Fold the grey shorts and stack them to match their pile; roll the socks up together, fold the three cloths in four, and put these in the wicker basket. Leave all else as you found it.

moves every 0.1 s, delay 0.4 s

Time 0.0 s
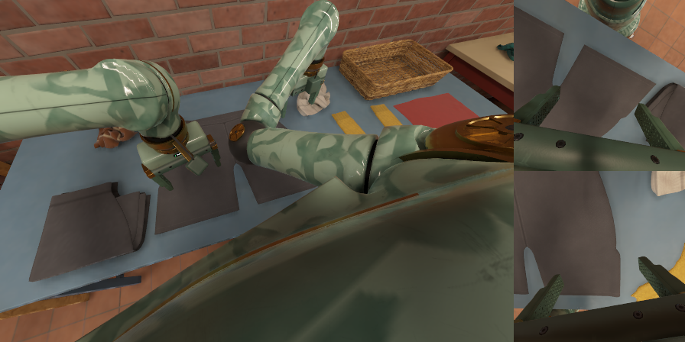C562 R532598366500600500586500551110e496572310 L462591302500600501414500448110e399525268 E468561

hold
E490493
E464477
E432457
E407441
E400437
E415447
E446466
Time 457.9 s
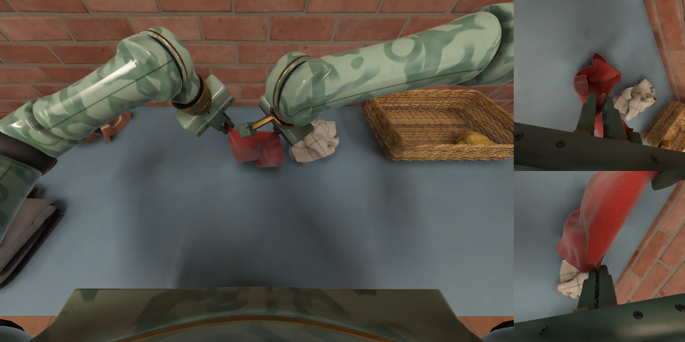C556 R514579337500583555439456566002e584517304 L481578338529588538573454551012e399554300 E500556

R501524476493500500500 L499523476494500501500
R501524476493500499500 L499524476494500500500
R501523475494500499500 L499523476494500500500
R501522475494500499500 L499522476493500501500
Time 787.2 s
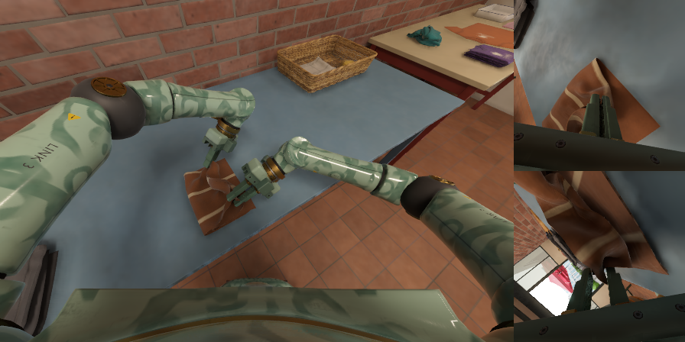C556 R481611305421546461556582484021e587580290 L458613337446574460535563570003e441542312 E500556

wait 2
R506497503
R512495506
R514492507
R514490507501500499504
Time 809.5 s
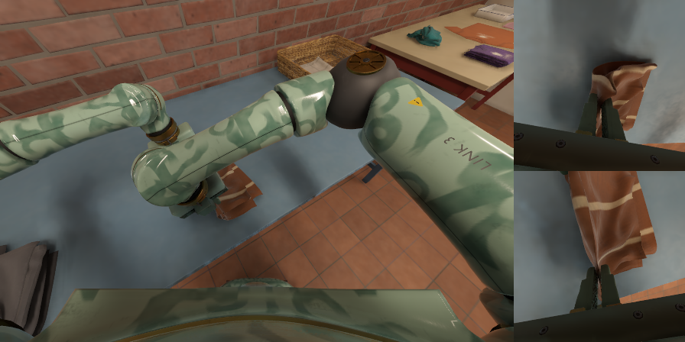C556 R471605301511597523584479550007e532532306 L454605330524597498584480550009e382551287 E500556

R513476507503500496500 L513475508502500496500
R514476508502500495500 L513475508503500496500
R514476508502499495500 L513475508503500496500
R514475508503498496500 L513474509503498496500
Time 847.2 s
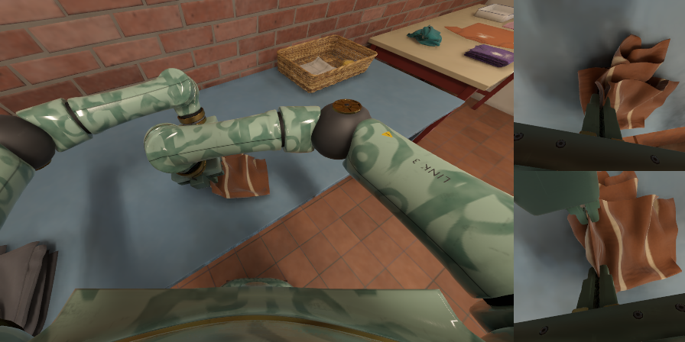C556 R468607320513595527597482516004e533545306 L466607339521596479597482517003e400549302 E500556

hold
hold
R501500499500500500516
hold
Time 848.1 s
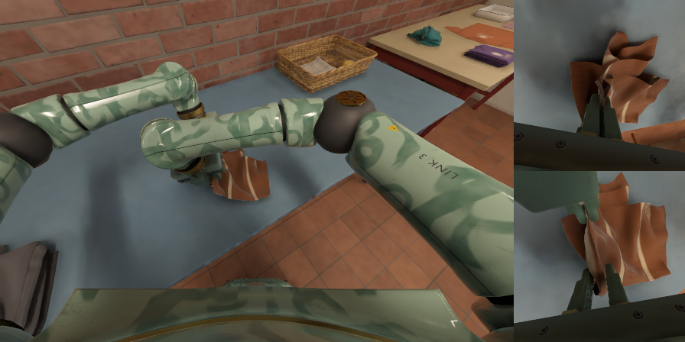C556 R469605320514595527597481516020e533545306 L466605339522595479597481517003e401549302 E500556

hold
hold
hold
hold
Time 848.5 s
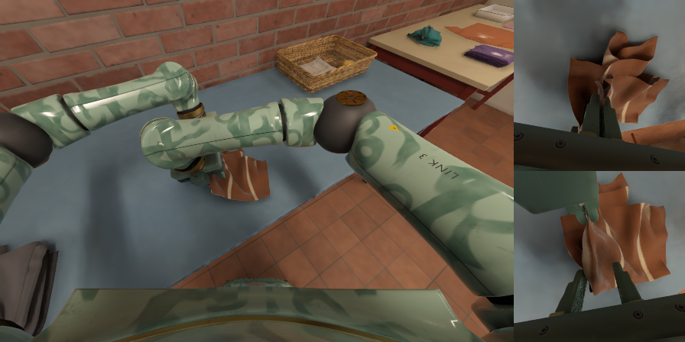C556 R469605320514595527597481516040e533545306 L466605339522595479597481517003e401549302 E500556

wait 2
R501491494500500500503 L501489502
R501483488500500500505 L502478505
R503482486e502488502 L502473506
R504485486e504491502 L502473506
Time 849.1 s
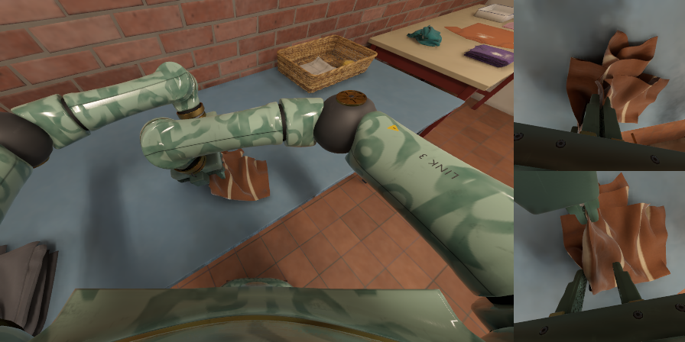C556 R469605320514595527597481516040e533545306 L466605339522595479597481517003e401549302 E500556

R505488488500498504500 L501472507501499503500
R506490489501496508503 L500470508501497506500
R508491488501496509500 L500468509501496507500
R509492488500496509500 L500466510501496506500
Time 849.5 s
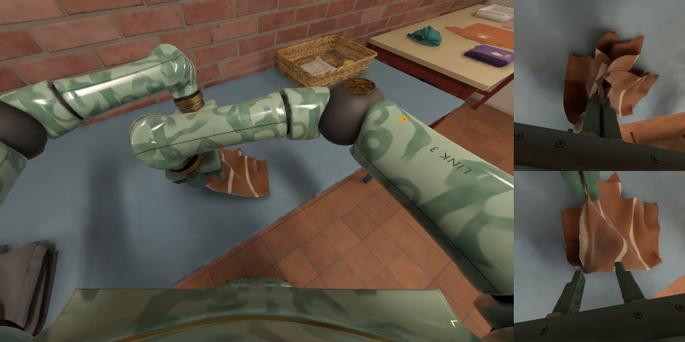C556 R470598315514595527597481516045e534540307 L467595342522595479597481517003e402543304 E500556

R508494490500496510500 L499466510500497506500
R507495491501496510500 L499467510500497507500
R506495493501496510500 L498468510501496507500
R505496495501497509503 L496468509501496507500
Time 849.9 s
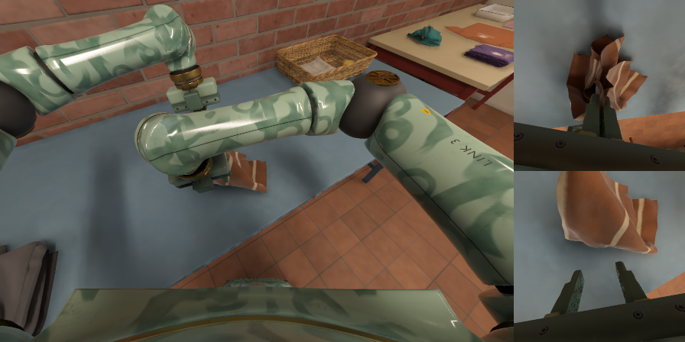C556 R472595311502596529597492521048e541539309 L467583345515597481597489521003e405535306 E500556

R504497498502497506500 L495469508502497505500
R503498499503498503500 L495469508502498502500
R502498500504498502500 L494469507503497501500
R502498501504499502500 L494469507503497501500
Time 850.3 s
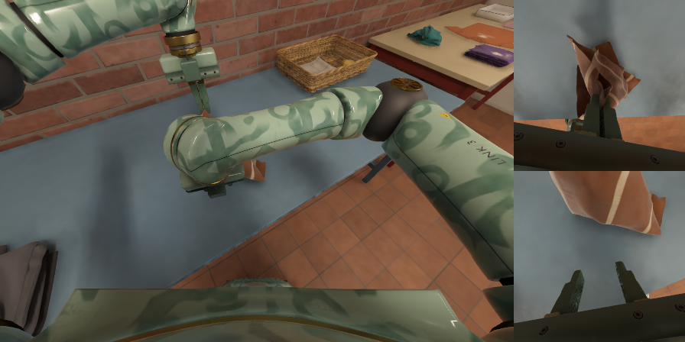C556 R475592307484594530596507528051e553544310 L466567350506598483596499527003e413522307 E500556

R503498501504499502500 L493470508503497501500
R503498501505498501500 L493474509503497501500
R502499501505498501500 L492481509503497501500
R502499502504499502500 L490488510503497501500
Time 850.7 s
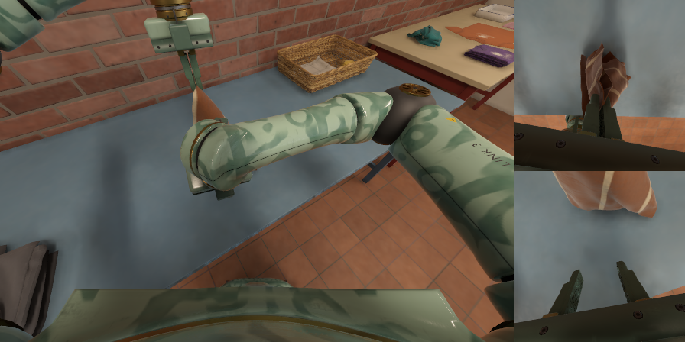C556 R476592307479592534595510531051e557545310 L463554354504599487595500531003e416513306 E500556

R502498503504499502500 L488494512503497501500
R502498503505498502500 L486498514503497502500
R501498504505498502500e505507499 L483500516503496502500
R501498505505499502500 L480501518504496502500
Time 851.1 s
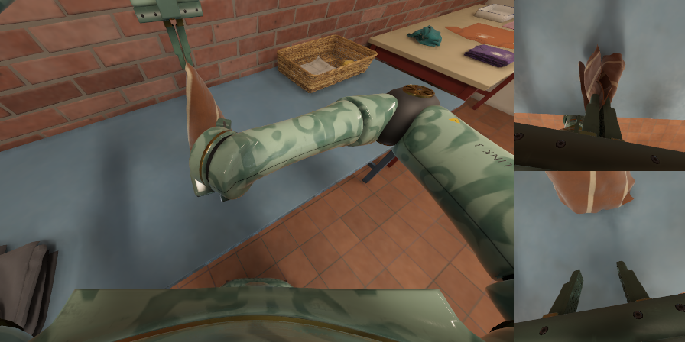C556 R477591308476589540594510534051e559546310 L460545358503600492594500535003e417509305 E500556

R501497505505499502500 L477501520504496502500
R501497505505499502500 L477501520504496502500
L486501512
hold
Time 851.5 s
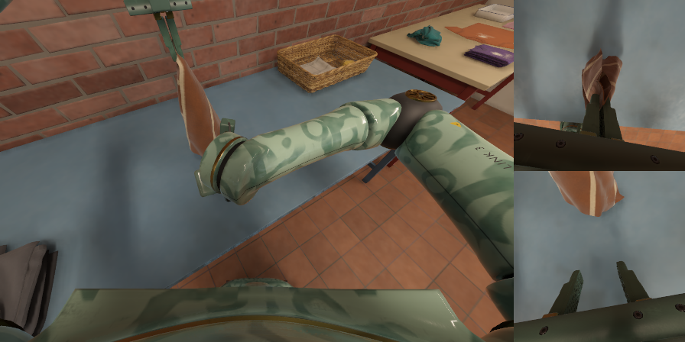C556 R478590310473585545593510537051e560547310 L454545364502600495592500539003e418509306 E500556

R500500500
L500499499
hold
R500499499
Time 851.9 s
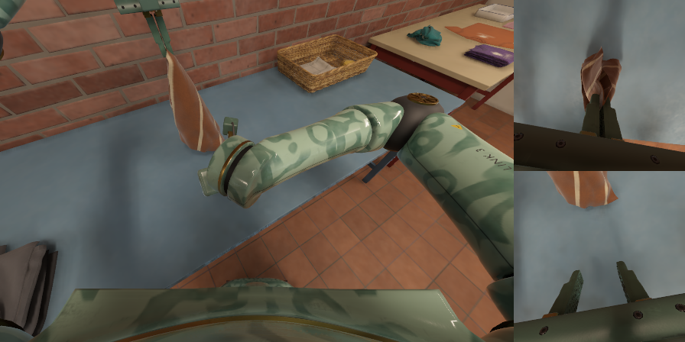C556 R478590312471582549592510538051e562548310 L446546371500600500590500543003e420511307 E500556

hold
hold
hold
hold
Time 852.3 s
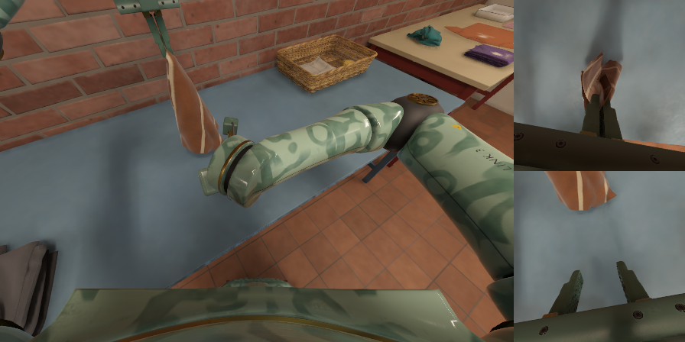C556 R478590312471582549592510538051e562548310 L446546371500600500590500543003e420511307 E500556

hold
hold
hold
hold
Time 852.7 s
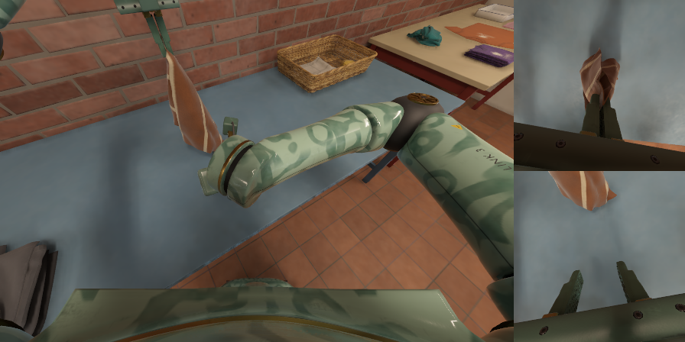C556 R478590312471582549592510538051e562548310 L446546371500600500590500543003e420511307 E500556

hold
hold
hold
hold
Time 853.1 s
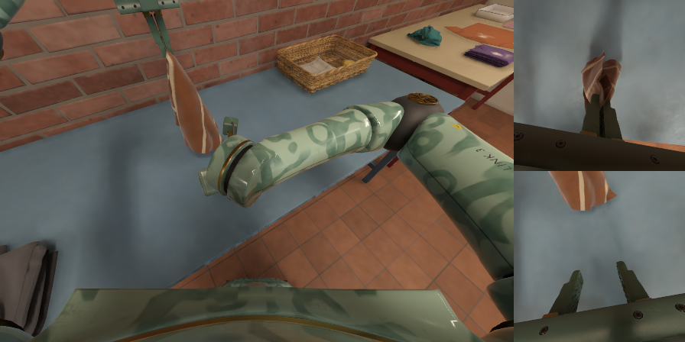C556 R478590312471582549592510538051e562548310 L446546371500600500590500543003e420511307 E500556

hold
hold
hold
hold
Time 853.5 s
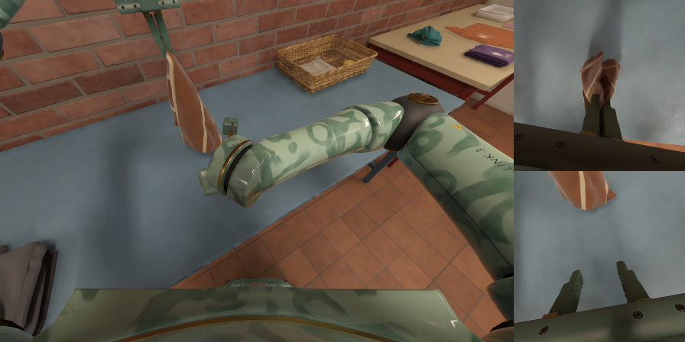C556 R478590312471582549592510538051e562548310 L446546371500600500590500543003e420511307 E500556

hold
hold
hold
hold
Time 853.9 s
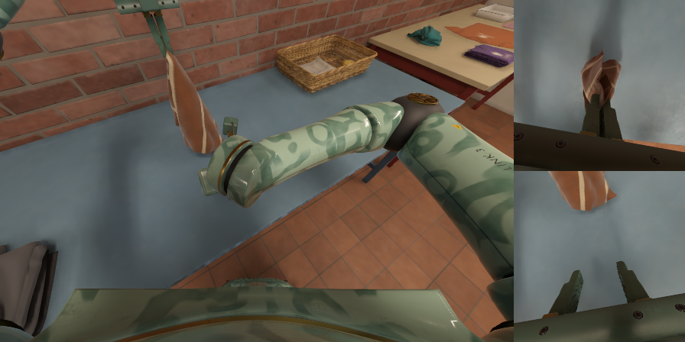C556 R478590312471582549592510538051e562548310 L446546371500600500590500543003e420511307 E500556

hold
hold
hold
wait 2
Re500500500 L503493494502493501500e493491495
